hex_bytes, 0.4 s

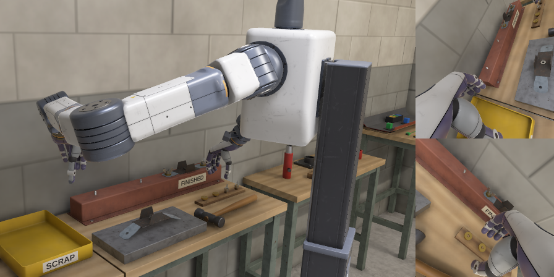R 63 537 1525, 0 100 0, -79 0 62, 53, tips 15 13 124, 21 81 126, 4 81 125, -12 82 122, -27 83 109. L -337 421 1156, 0 100 1, 2 1 -100, 87, tips 15 4 124, 21 -98 125, 4 -98 125, -12 -99 122, -28 -99 105. Base. Camera 669, 1 26 97, 100 -5 0

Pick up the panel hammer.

9AA576A2882280585E7338008008008008008008008008008008008008008008007EF84B84C7ED808858171800800800800800800800800800800800800800800800800800800
